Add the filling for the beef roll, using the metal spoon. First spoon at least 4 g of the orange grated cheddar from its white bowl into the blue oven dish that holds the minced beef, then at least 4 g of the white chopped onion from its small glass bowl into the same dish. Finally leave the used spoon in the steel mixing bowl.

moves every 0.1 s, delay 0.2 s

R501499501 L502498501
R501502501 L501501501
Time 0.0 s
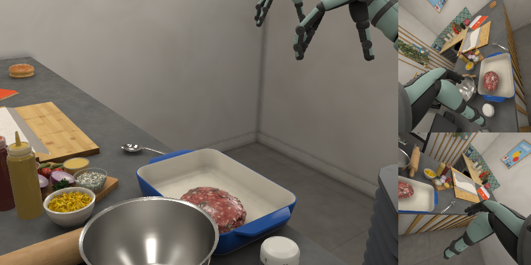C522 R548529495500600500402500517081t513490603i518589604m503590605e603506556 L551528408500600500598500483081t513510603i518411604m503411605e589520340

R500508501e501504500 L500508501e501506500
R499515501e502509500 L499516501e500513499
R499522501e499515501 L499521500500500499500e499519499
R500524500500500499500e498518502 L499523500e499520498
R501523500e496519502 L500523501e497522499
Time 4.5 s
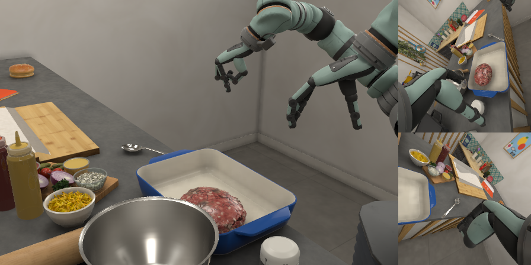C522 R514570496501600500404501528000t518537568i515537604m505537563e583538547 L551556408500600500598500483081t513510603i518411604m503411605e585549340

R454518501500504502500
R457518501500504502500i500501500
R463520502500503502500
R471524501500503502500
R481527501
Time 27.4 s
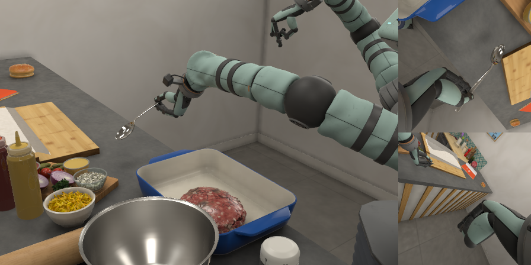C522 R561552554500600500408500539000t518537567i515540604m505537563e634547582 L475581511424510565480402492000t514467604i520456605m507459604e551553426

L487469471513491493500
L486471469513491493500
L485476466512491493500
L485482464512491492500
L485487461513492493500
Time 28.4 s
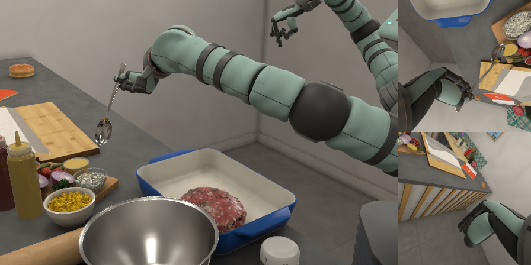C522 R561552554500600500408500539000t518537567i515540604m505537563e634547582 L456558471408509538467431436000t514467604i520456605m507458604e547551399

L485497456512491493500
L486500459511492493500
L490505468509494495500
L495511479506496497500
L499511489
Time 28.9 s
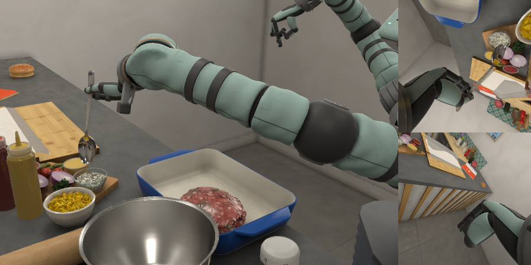C522 R561552554500600500408500539000t518537567i515540604m505537563e634547582 L447557448404515526470451418000t514467604i520456605m507458604e546555389

L501509496t498487495m498505497
L502504499
hold
hold
hold
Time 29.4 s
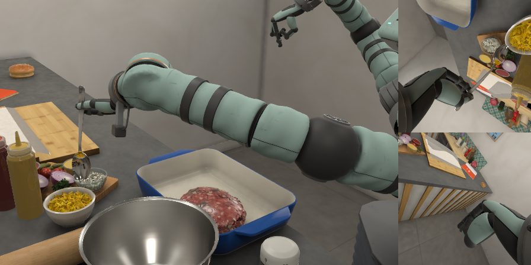C522 R561552554500600500408500539000t518537567i515540604m505537563e634547582 L445563444404516524472455415000t513467604i520456605m506458605e546557386

hold
hold
L503499501
hold
hold
hold
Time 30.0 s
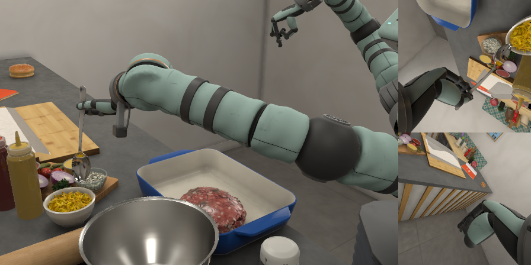C522 R561552554500600500408500539000t518537567i515540604m505537563e634547582 L446563444404516524472455415000t513467604i520456605m505458605e546557386

L499498496500499500500
L497497491500498499500
L496500486504497498500
L495504481508497498500
L495509478512498499500
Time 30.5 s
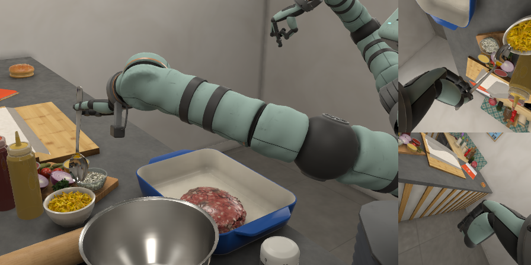C522 R561552554500600500408500539000t518537567i515540604m505537563e634547582 L444563441404517522473457414000t513467604i520456605m505458605e546558386

L497513479515498499500
L499514484511499499500
L501513491505499500500
L502513499501500501500
L503511504497501501500
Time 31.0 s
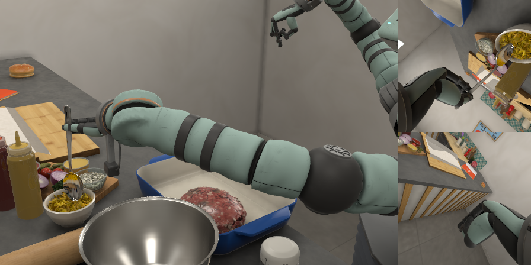C522 R561552553500600500408500539000t518537567i515540604m505537563e634547582 L441570432403515521475475406000t513467604i520456605m505457605e546567377

L503509509492501500500
L503506514488501501500
L503505518485502501500
L504505520483502501500
L505506520482502502500
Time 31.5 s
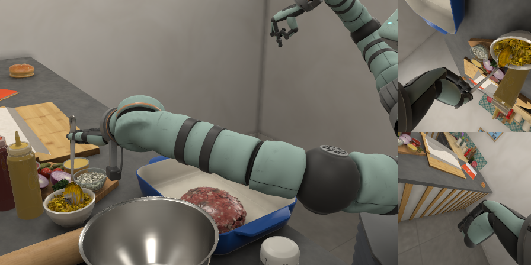C522 R561552553500600500408500539000t518537567i515540604m505537563e634547582 L442576438404517521474459413000t512467604i520457605m505457605e545565382

L505506518482501502500e499488525
L505507516483501502500e498489526
L505509514483502502500
L505511513483502502500
L505512513483502502500
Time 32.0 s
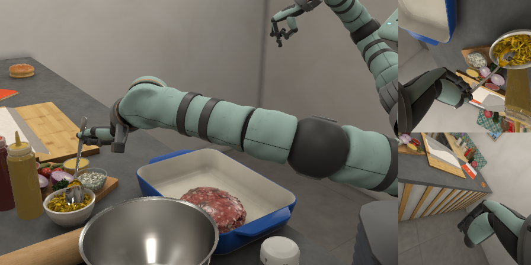C522 R561552554500600500408500539000t518537567i515540604m505537563e634547582 L443581448404520518473432432000t512467604i520457605m505457605e544559394

L505512511483502502500
L505512510483502501500
L506511508484503500500t501487495
L506510506484504500500
L506510505483504501500
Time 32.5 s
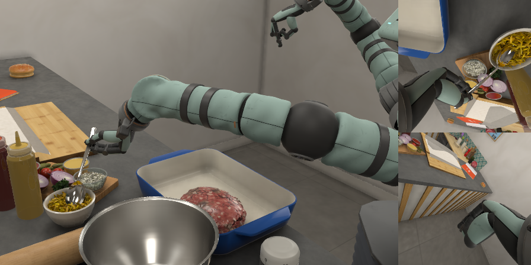C522 R561552554500600500408500539000t518537567i515540604m505537563e634547582 L445588454404522516473414456000t512467604i520457605m505457605e544557403

L506509505483503502500
L506508504483502503500
L506507504483501503500
L506505505483501504500
L505504505483500505500
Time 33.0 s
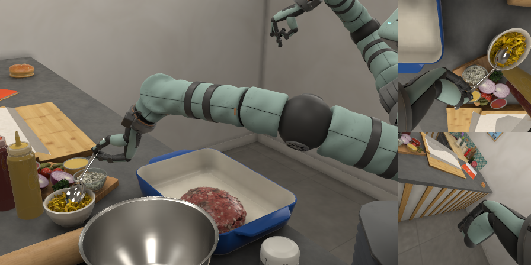C522 R561552554500600500408500539000t518537567i515540604m505537563e634547582 L447594458404524514474404488000t513467604i520456605m505457605e545558413

L505502503484500505500
L505501502484500505500
L505499501484501506500
L505496500484501507500
L505494499484500506500e503506510
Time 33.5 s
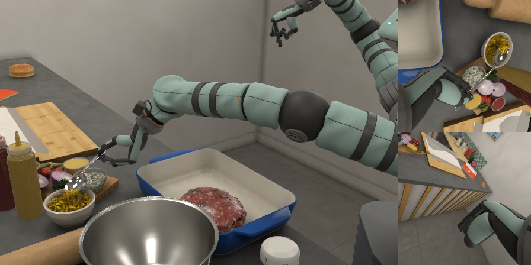C522 R561552554500600500408500539000t518537567i515540604m505537563e634547582 L448595460402518508484404522000t513467604i520456605m505458605e548558424

Re499499499 L506492498485500505500e502506507
L506490497487501505500e502500502
L508485498490501504500e503496501
L508489498493501502500
L505492498495500501500
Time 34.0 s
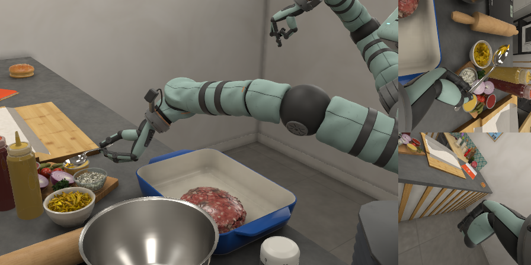C522 R561552554500600500408500539000t518537567i515540604m505537563e634546582 L451591460401510506494412547000t513467604i520456605m505458604e550556426

hold
L502498498
L502498498
hold
Lm499505498
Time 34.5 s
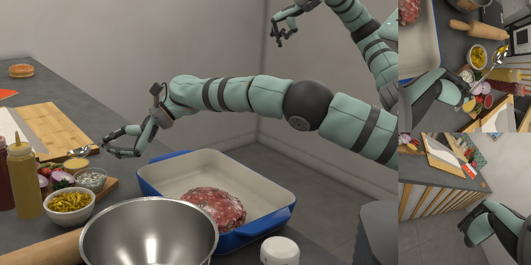C522 R561552554500600500408500539000t518537567i515540604m505537563e634547582 L452589460401510506494414551000t513467604i520456605m505458604e550555427

hold
hold
hold
hold
hold
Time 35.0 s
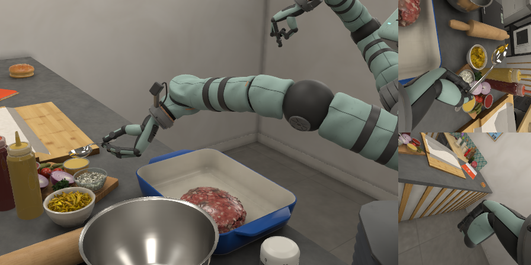C522 R561552554500600500408500539000t518537567i515540604m505537563e634547582 L452589460401510506494414551000t513467604i520456605m504458605e550555427

Lm500504498
L501498499501500500500
L501496500504500500500
L501494502508500499500
L500492504512500497500
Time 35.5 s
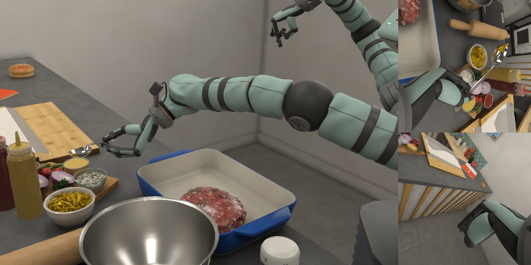C522 R561552554500600500408500539000t518537567i515540604m505537563e634547582 L452589461401510506494413548000t513467604i520456605m504458605e550555426

L499491504516499496500
L499490503517499496500
L498490501517499496500t499488496
L497490499518499496500
L497490498518499496500
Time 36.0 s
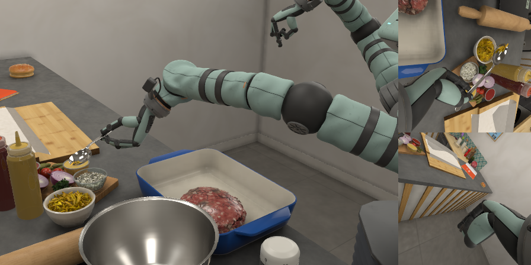C522 R561552554500600500408500539000t518537567i515540604m505537563e634547582 L450585463401515508487403522000t513467604i520456605m505458605e549556425

L498490497517500497500
L498491495517500497500
L497491493517499496500
L496491492517499496500
L497489491518499497500
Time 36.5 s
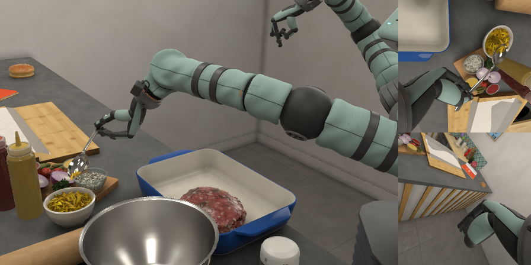C522 R561552554500600500408500539000t518537567i515540604m505537563e634547582 L448581463402519511480402491000t513467604i520456605m505458605e548557421

L498487489518499497500
L498485487517499497500
L497485486517498498500
L498487486518498498500
L498488485518498498500
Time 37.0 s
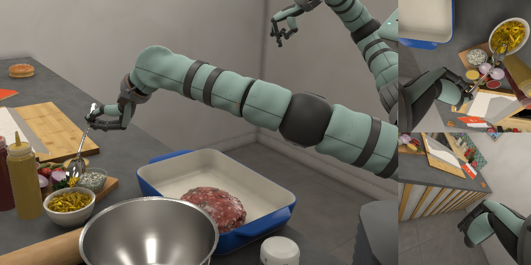C522 R561552554500600500408500539000t518537567i515540604m505537563e634547582 L444573457403520516475414456000t513467604i520456605m505458605e546557414

L498488483518499498500
L498490482518499498500
L498491482517498497500
L497492481517498497500t498488495
L498495481518499498500
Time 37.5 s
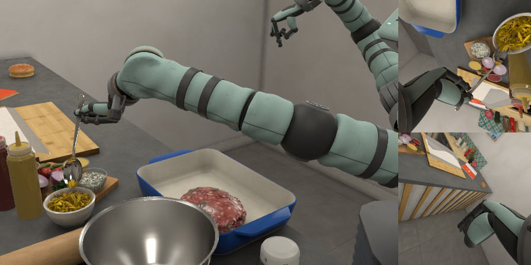C522 R561552554500600500408500539000t518537567i515540604m505537563e634547582 L441568449404519519473435429000t513467604i520456605m505458605e544559403

L499497480518499499500
L499498477518498499500
L499500476517498498500
L501503478516499498500
L501506482513499499500
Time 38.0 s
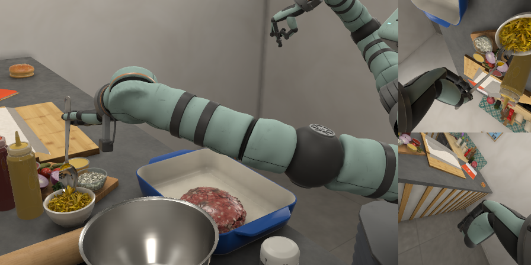C522 R561552553500600500408500539000t518537567i515540604m505537563e634547582 L439567438404516522474464410000t512467604i520456605m505457606e543565389

L502509490507499500500
L502511498501500501500
L503511502497500501500
L503511507493501501500
L503509513488502501500
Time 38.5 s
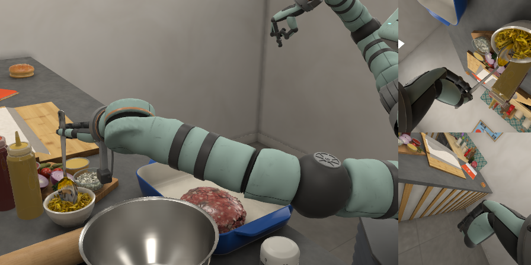C522 R561552553500600500408500539000t518537567i515540604m505537563e634547582 L439573433403514522475473407000t512467604i520456605m505457606e544570382

L504508517484502501500t500488495m500506496
L505508519483501501500
L505508518482501502500
L505509517482502502500
L505510516482502502500
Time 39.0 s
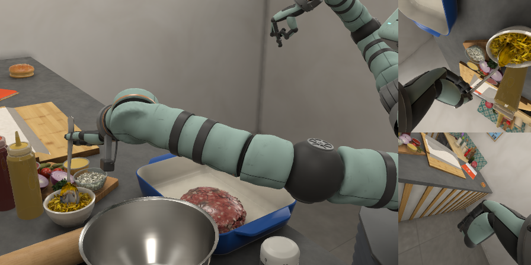C522 R561552554500600500408500539000t518537567i515540604m505537563e634547582 L440578443404518520473447419000t512467603i520456605m505456605e543566390

L505511515483502502500
L505511513483501502500
L506512511482501502500
L506513510482502502500t501489496m500507497
L506513509483503501500
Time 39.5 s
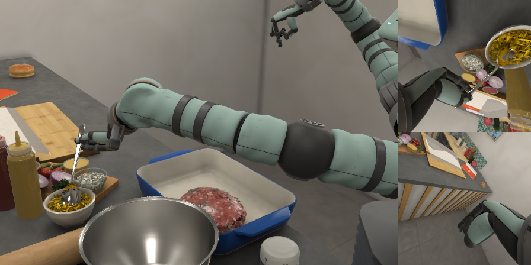C522 R561552554500600500408500539000t518537567i515540604m505537563e634547582 L441586451404520517473422443000t512467603i520456605m505456605e543564401

L505512507483504501500
L505510506483504501500
L506509505483503501500
L507508504483502501500
L507506504483502503500
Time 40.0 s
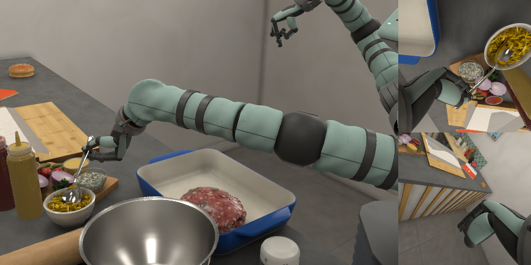C522 R561552554500600500408500539000t518537567i515540604m505537563e634547582 L442592455404524517472409470000t512467604i520456605m506457605e543564411

L507503505483502504500
L507502505483501504500
L507501504483501505500
L506500503483501506500
L506498501483500506500
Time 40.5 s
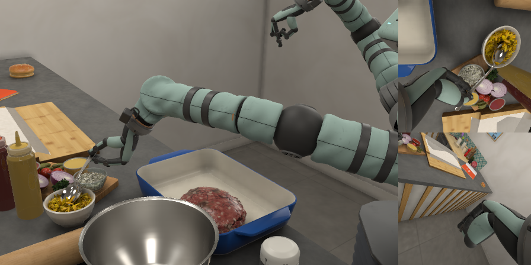C522 R561552554500600500408500539000t518537567i515540604m505537563e634547582 L445595459403522512479402506000t513467604i520456605m506458605e546565422

L506496501484500506500
L506494501485501506500
L507491500485501506500
L509488499487501505500
L509487499490501503500
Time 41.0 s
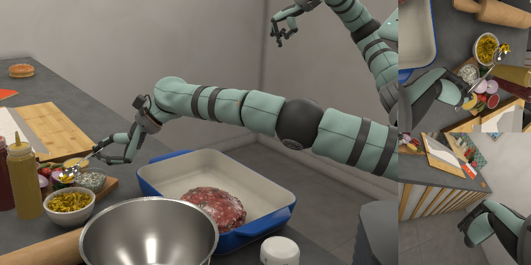C522 R561552554500600500408500539000t518537567i515540604m505537563e634547582 L446593460401514508490407536000t513467604i520456605m506458605e548563427

L508489499493501502500
L506493499496500501500
L503496498
hold
hold
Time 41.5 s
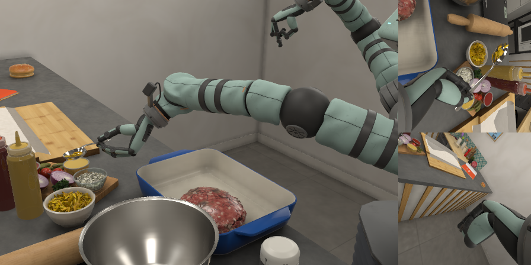C522 R561552554500600500408500539000t518537567i515540604m505537563e634547582 L449589461401511507493412547000t513467604i520456605m506458605e549559428

hold
hold
hold
L503498497
hold
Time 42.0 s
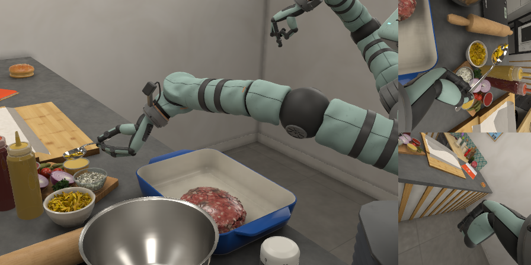C522 R561552554500600500408500539000t518537567i515540604m505537563e634547582 L449589461401511507493412547000t513467604i520456605m506458605e549559428

hold
hold
hold
L502499498
hold
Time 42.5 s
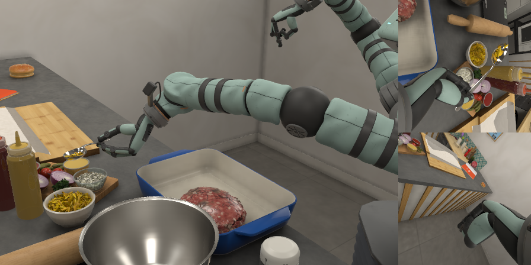C522 R561552554500600500408500539000t518537567i515540604m505537563e634547582 L449589461401511507493412547000t513467604i520456605m506458605e549558427

hold
hold
L507498499500501500500
L513498501500502500500
L522498502500503500500
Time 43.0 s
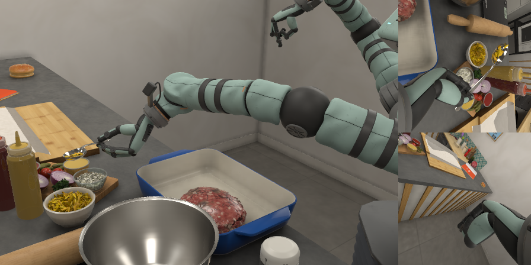C522 R561552554500600500408500539000t518537567i515540604m505537563e634547582 L450589461401511508494412547000t513467604i520456605m506458605e549557426

L530498504500504500500
L535498505500505500500
L538499506500505500500e512474489
L539499506500505499500e512476494
L538499507500505499500
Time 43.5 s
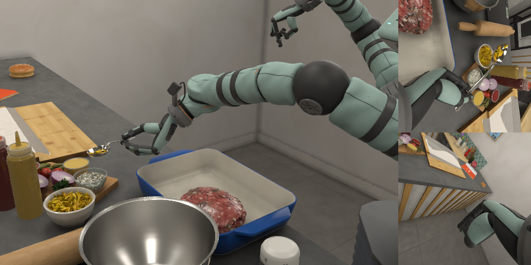C522 R561552554500600500408500539000t518537567i515540604m505537563e634547582 L466589464402510516498412547000t513467604i520456605m506458605e554542418

L538498506500505500500
L538499506500505500500
L537498506500506499500
L538498507500506499500
L538499506500505499500e506492493
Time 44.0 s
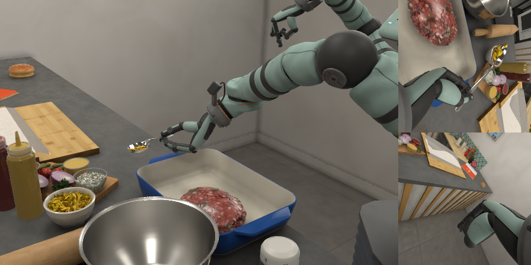C522 R561552554500600500408500539000t518537567i515540604m505537563e634546582 L487589469404511526503412547000t513467604i520456605m506458605e561531414

L537498506500505499500e503496493
L533498506502504499500
L528497506504503498500
L520496505508503495500
L512495504512502492500
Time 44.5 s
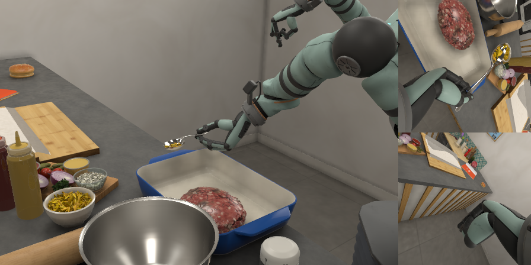C522 R561552554500600500408500539000t518537567i515540604m505537563e634547582 L505589473407512534505410544000t513467604i520456605m506458605e565526410

L506495503514501491500
L503495502514501491500
L501495500515500491500
L500494499515500491500
L500494497515501491500
